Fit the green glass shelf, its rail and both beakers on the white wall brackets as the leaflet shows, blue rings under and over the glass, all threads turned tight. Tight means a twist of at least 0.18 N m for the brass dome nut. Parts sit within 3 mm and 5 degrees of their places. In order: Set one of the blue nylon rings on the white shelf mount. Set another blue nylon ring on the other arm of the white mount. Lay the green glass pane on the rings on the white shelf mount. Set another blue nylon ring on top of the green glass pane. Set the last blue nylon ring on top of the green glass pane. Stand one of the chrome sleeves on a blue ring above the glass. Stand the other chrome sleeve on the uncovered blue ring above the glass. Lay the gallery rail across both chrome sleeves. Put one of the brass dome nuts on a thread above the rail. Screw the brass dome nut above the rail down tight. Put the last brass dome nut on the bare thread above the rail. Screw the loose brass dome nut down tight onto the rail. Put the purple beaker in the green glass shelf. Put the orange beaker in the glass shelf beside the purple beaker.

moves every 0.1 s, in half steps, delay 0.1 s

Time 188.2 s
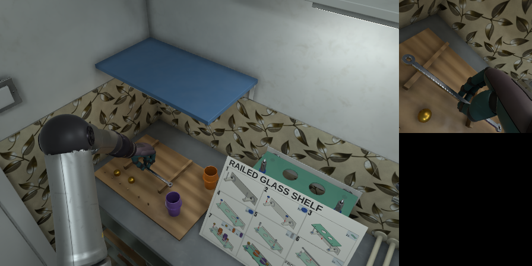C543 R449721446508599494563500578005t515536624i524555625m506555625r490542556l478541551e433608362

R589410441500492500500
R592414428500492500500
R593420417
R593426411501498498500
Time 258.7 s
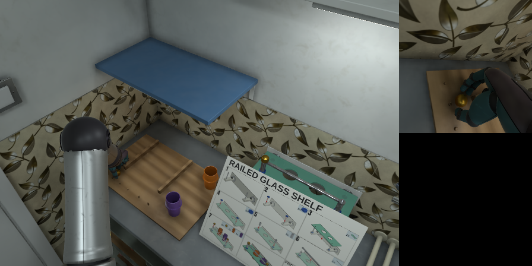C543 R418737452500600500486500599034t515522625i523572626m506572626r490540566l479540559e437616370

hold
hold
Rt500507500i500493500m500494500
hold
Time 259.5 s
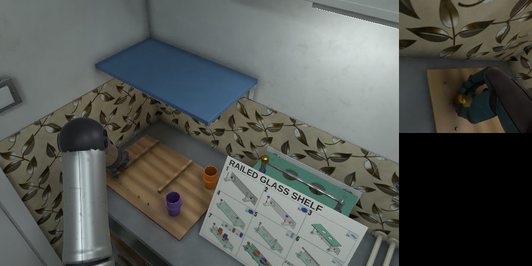C543 R418738452500600500486500599021t515528625i524564626m506564626r490540566l479540559e436617371

Rt500507498i499495498m500498498
Rt501514497i499493498m500498498r500501498l500500498
Rt501512498i499495499m500500499r500500497
R499494497t501511498i499494499m500497499r500500497l500500497
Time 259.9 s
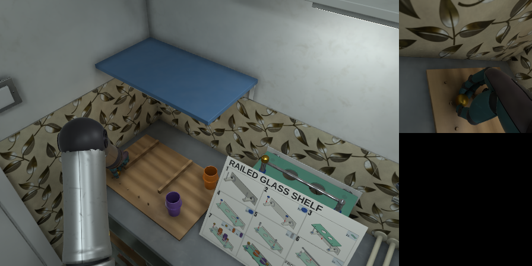C543 R419738452500600500486500599019t515529624i524563626m506563625r490540565l479540558e436617371

R499488497i499493498r500500497
R499478497i499492498r500500497l501501498
R501468496m500495498r500500497l501501498
R501464496t501511497r500500497l500501498
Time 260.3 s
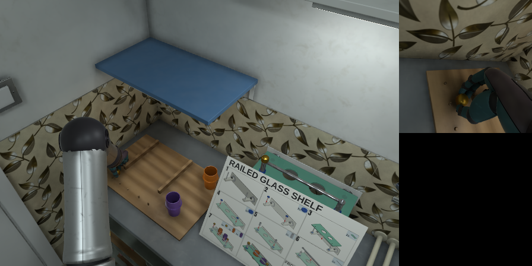C543 R418736452500600500486500599019t515529625i524563626m506563625r490540561l479540555e437616370

R501466496l500500498
R501476498t501512497r500501497l500500498
Rl500501498
Rl500501498
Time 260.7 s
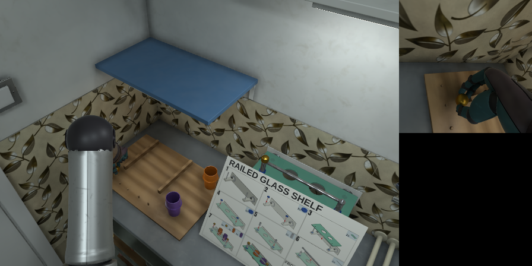C543 R418732452500600500486500599018t515529625i524563626m506563625r490541558l479541553e442614369

R499496497
Ri499492498r499501499
hold
R502496494
R510492489500502500500
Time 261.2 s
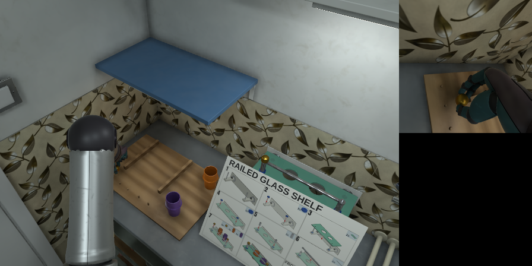C543 R418731452500600500486500599018t515529625i524563626m506563625r490542556l478542551e442614369

R519486481500506500500
R537474466500512500500
R551464454500518500500
R569446439500524500500
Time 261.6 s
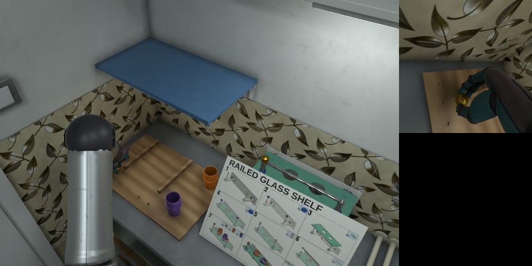C543 R421730450500600500488500599018t515529625i525563626m506563625r490542556l478542551e442611367

R584436427500532500500t502513496i498492497r500501499
R593426419500536500500i498491497e503430415
R597422419500538500500t502514496e516432408
R599418419500538500500r500501500e534436406
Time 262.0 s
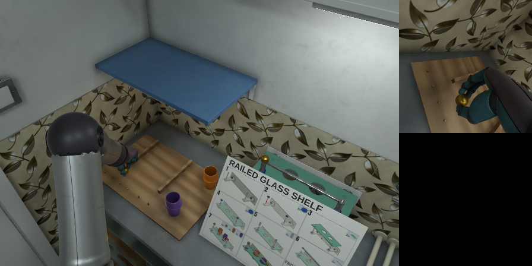C543 R432721440500600500503500600018t515529624i524563626m506563625r490542556l478542551e439602356

R601418420500538500500
R602416422500536500500
R603418425498536499500
R605418428498534499500
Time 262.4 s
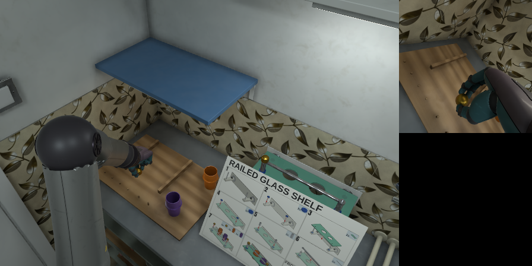C543 R447709429500600501523499597018t515529624i524563626m506563625r490543556l478542551e444592341

R606420428498534499500
R608420429498532499500
R610420431500530500500
R611424434500528500500
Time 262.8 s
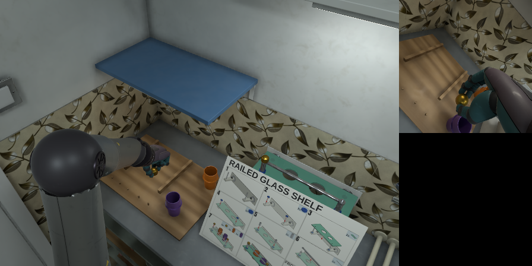C543 R464697418500600500540500592018t515529624i524563626m506563625r490543556l478542551e450586326

R615426435500526500500
R618428438500524500500
R620430439498524499500
R623434442500522500500
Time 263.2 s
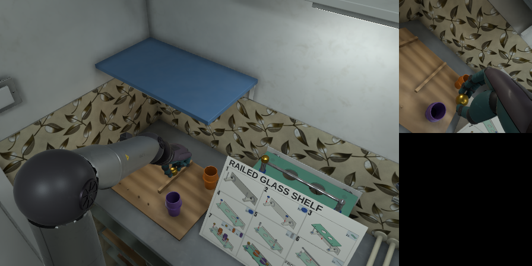C543 R481685409500600500553500585018t515529624i524563626m506563625r490543556l478542551e450583313

R626438445500520500500
R630442447500518500500
R633446450501516498500
R635450450501514498500
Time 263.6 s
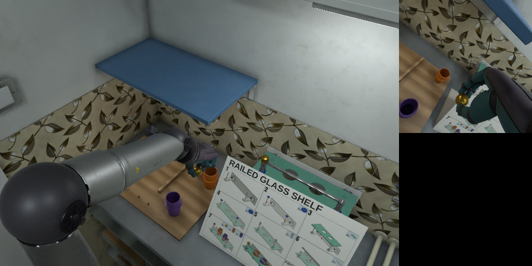C543 R500676400500600500562500578018t515529624i524563626m506563625r490543556l478542551e449583308

R638456454
R639462456500508500500
R642468459500506500500
R644474462
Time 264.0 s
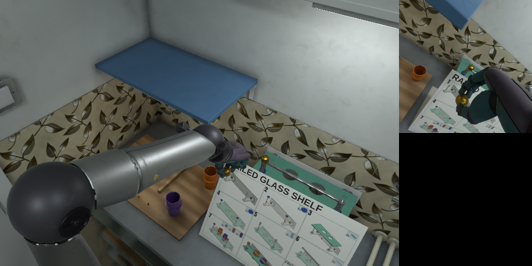C543 R521669394500600500567500574018t515529624i524563626m506563625r490543556l478542551e452583309

R645478464
R646484467
R647490469501498498500
R646498473501496498500
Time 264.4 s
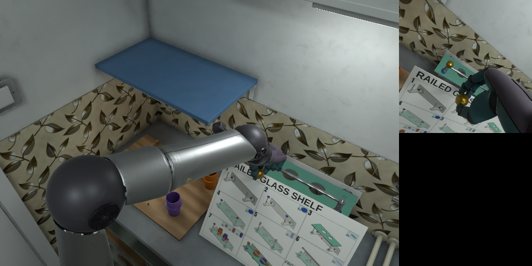C543 R543665389500600500568500573018t515529624i524563626m506563625r490543556l478542551e462585313

R647504476501494498500
R646510480501492498500
R646518481501488498500i498490497m500496499
R644526485500486500500
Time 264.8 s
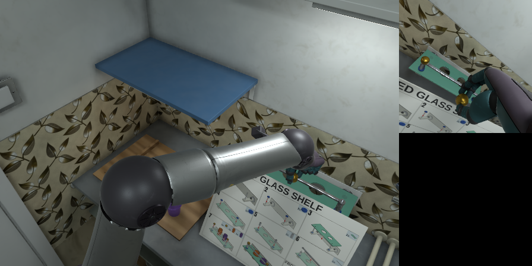C543 R566666385500600500566500575018t515529624i524563626m506563625r490543556l478542551e477590317

R644536487500484500500
R640546490500484500500
R632556491501482498500
R609564495501484498500
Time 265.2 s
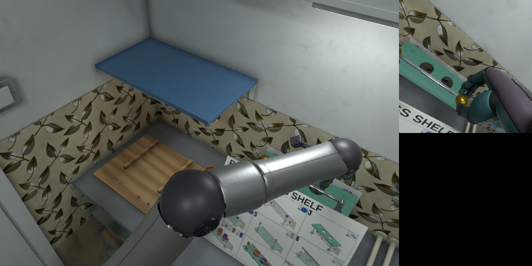C543 R588670383500600499560501580018t515529624i524563626m506563626r490543556l478542551e497602320

R583568496503488499500
R549558499503492499500
R523544499
R507526498
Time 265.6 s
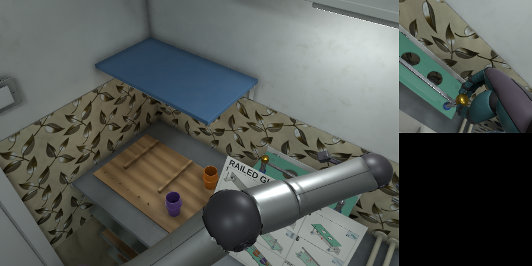C543 R603681383500600500554500584018t515529624i524563626m506563626r490543556l478542551e511617321

hold
hold
hold
hold
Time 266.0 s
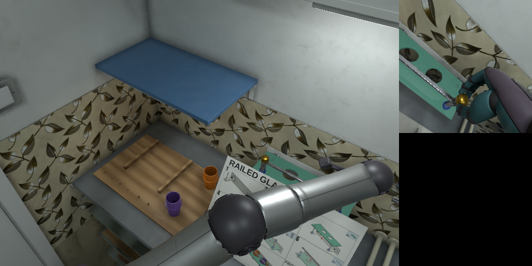C543 R604684383500600500553500585018t515529624i524563626m506563626r490543556l478542551e513619321

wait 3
R496498501
hold
hold
R496498501
hold
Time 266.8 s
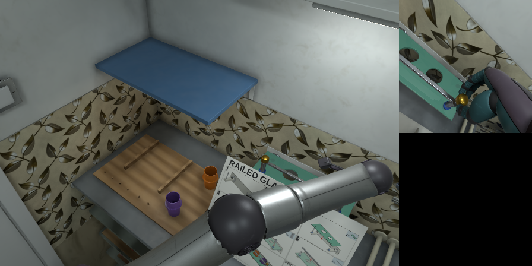C543 R604684383500600500553500585018t515529624i524563626m506563626r490543556l478542551e513619321

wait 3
R498502499
R498506499
R497510501
R497510501
